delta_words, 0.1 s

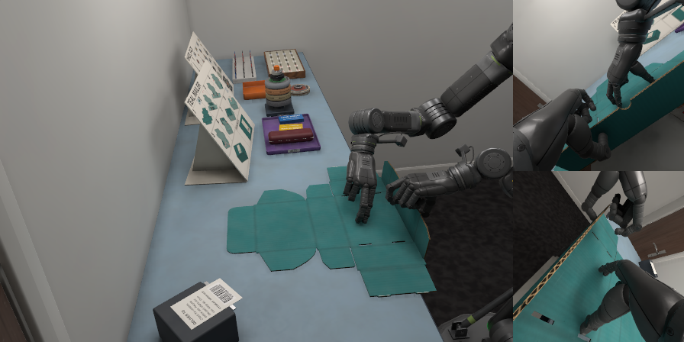R 207 703 1047, -29 96 -2, 2 -2 -100, 96, tips 15 -12 123, 23 108 124, 6 108 125, -10 40 67, -22 39 60. L 293 657 946, -46 89 2, 88 47 -4, 30, tips 16 -15 108, 16 -77 107, 6 -44 74, -10 -40 66, -21 -39 60. Base. Camera 1617, -4 48 87, 100 8 0

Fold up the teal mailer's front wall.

R right 3 down 13 away 2 tipaway 1 tipright 1 close 7t505504502i504497501m500498501r500500500l500500500 L left 35 near 1 tipright 3 close 3t499498499i500500500m500500499r500499500l500500500 B500500500
